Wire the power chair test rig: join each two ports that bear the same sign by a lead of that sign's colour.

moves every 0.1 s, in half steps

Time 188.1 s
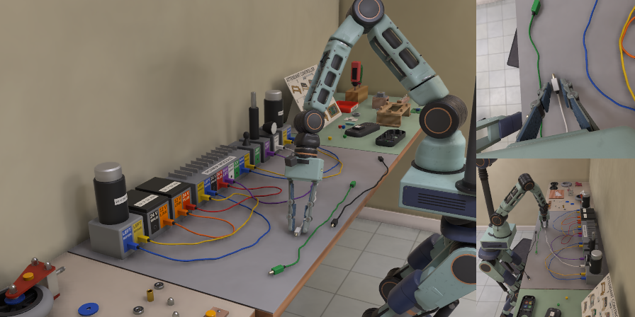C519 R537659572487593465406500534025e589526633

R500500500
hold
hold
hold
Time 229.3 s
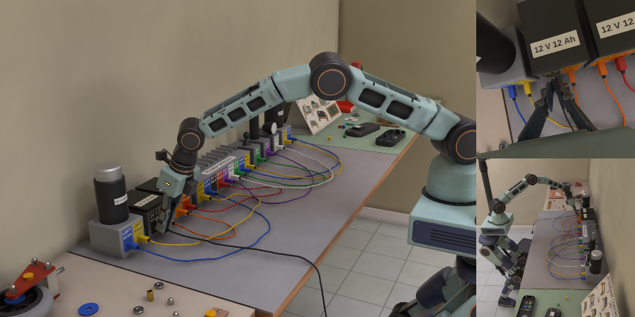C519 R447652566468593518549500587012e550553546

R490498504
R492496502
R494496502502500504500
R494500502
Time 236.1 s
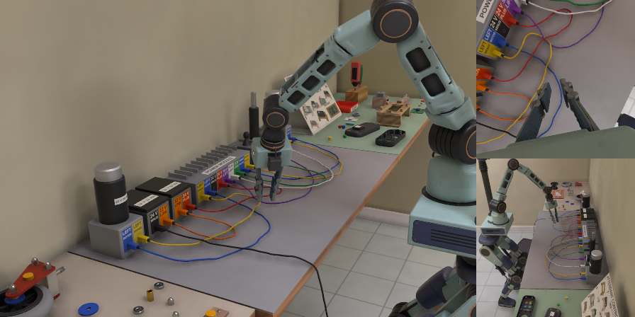C519 R519642590494593537599501514025e583519535

R603502536500536498500
R603502536500534498500
R606502538500534498500
R605502536500536498500
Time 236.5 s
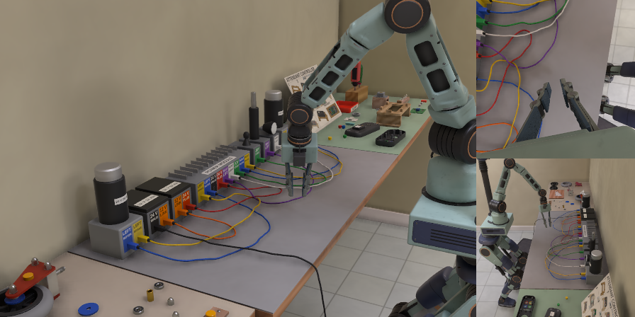C519 R542643598504593537599501488025e590515536

R603502536500536498500
R603502536502536498500
R599502536502534498500
R595502534500532498500
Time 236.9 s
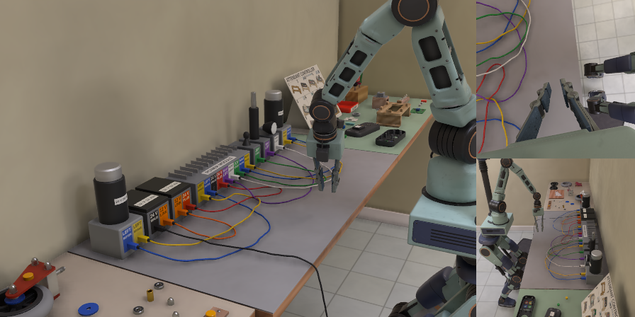C519 R565643606514593535592501462025e595512539

R579502529500526498500
R559500522500520498500
R532500511
hold
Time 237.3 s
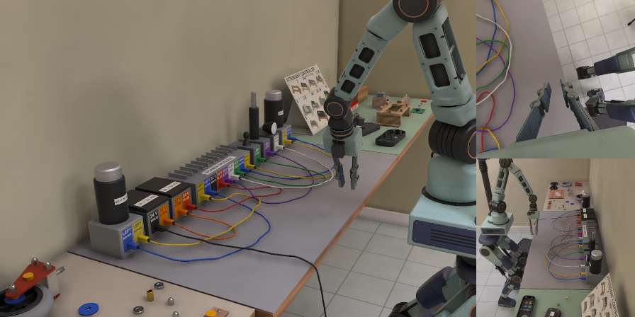C519 R578643611519593531586500449025e597511542

hold
hold
hold
hold
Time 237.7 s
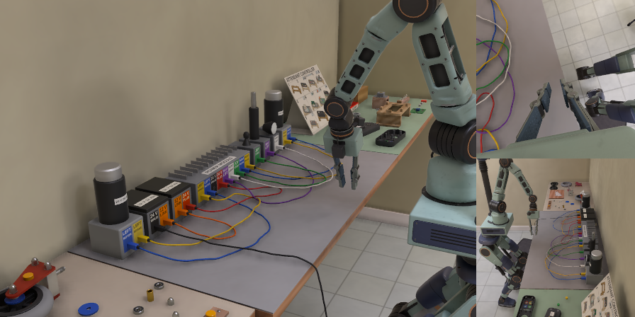C519 R578643611519593532586500449025e597511542

hold
hold
hold
hold
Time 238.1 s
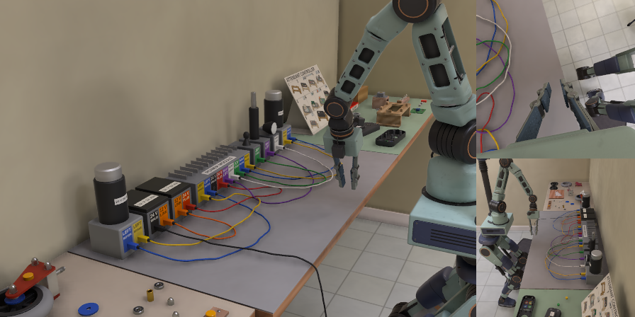C519 R578643611519593532586500449025e597511542

hold
hold
R502500488500490500500
R503500476500480500500
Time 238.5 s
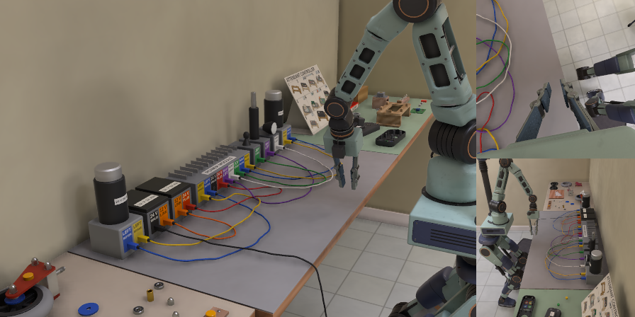C519 R578643610519593532587500451025e598510542

R505500468500470500500
R505500466500466500500
R501500474500476500500
R500500490500490500500
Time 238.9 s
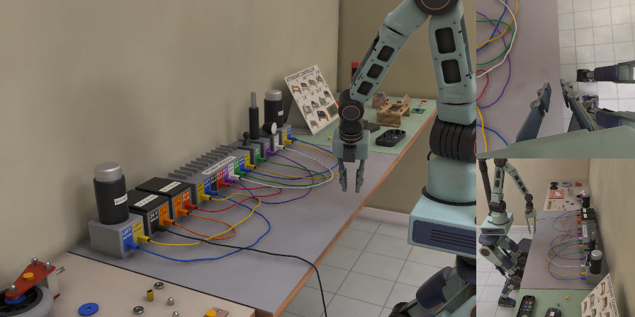C519 R579643603511593536596500471025e607507541

hold
hold
hold
R487498482500510500500
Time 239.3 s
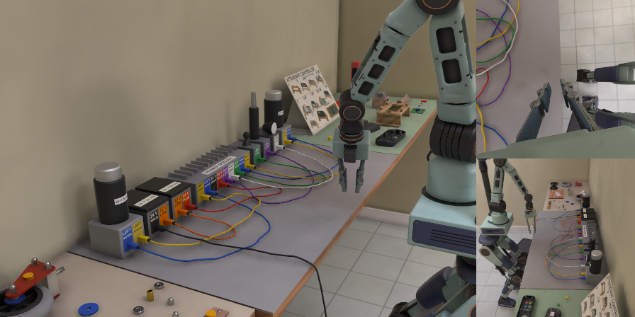C519 R579643603511593536596500471025e607507541

R475498463500522500500
R466498447500530498500
R460498440500536500500
R457498436500538500500
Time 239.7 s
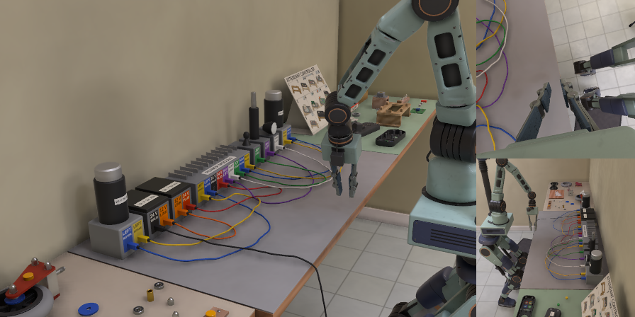C519 R572643593518593533588500452025e602510533

R457498434498538500500
R457498434498538500500
R457498434498540500500
R457498436498540500500
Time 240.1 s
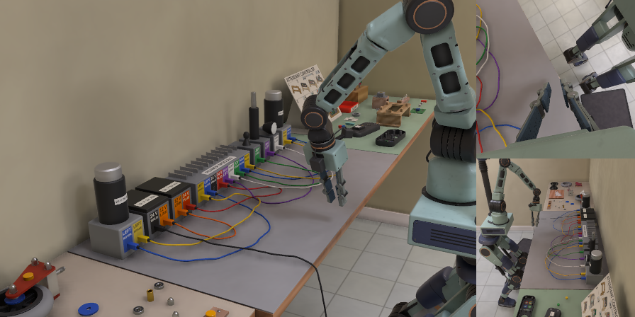C519 R563642579527592527570500429025e595515525

R460498438498538500500
R460498438500538500500
R462500437500538500500
R464500437498538502500
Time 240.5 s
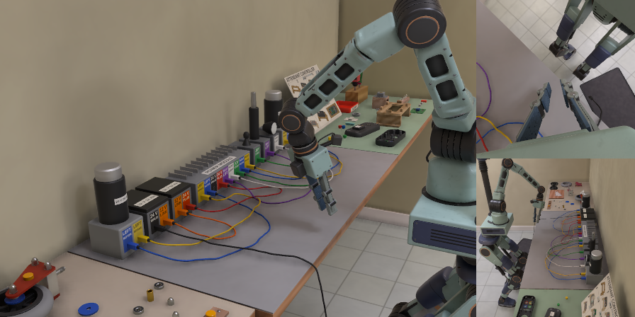C519 R554642565534592518547500412025e589521518

R468500439498538502500
R472502439498538500500
R474506437500540500500
R478506439500538500500
